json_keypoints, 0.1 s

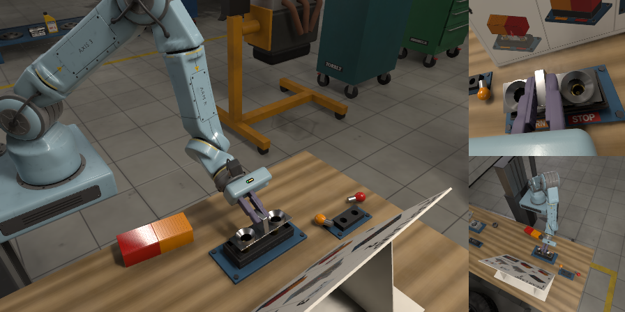R 346 -488 86, 0 -91 -41, -100 2 -6, 11. Base. Camera 2 -877 606, 49 66 -58, 80 -60 -1
{"arm": {"points": [345.9, -378.1, 134.5, 361.6, -488.0, 86.6, 331.0, -487.4, 84.9]}, "base": [0.0, 0.0, 0.000]}

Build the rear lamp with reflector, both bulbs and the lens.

{"arm": {"points": [343.8, -379.1, 129.4, 356.5, -488.7, 81.2, 336.5, -488.7, 80.1]}}
